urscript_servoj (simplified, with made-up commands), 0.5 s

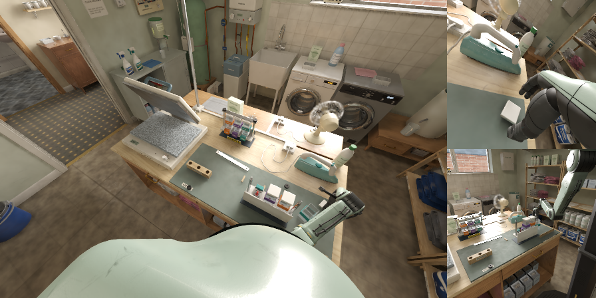R joints 29 22 76 6 -63 -9, 665 -285 106, -1 1 -100, 93 -36 -1, 81, tips 19 6 149, 30 106 150, 9 106 150, -13 49 79. Torso joints 830. Base. Camera 94 40 944, 54 33 -78, 53 -85 0
servoj([0.5096, 0.3923, 1.3287, 0.0972, -1.0924, -0.1504])
rq_move(75)
set_thumb([0.019, 0.006, 0.149])
set_index([0.030, 0.106, 0.150])
set_middle([0.009, 0.106, 0.150])
set_ring([-0.013, 0.049, 0.079])
set_torso([0.830])
set_base([0.000, 0.000, 0.0000])

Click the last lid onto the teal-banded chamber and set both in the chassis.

servoj([0.5111, 0.4435, 1.1055, 0.1023, -0.9071, -0.1751])
rq_move(74)
set_thumb([0.019, 0.005, 0.149])
set_base([0.000, 0.000, 0.0005])
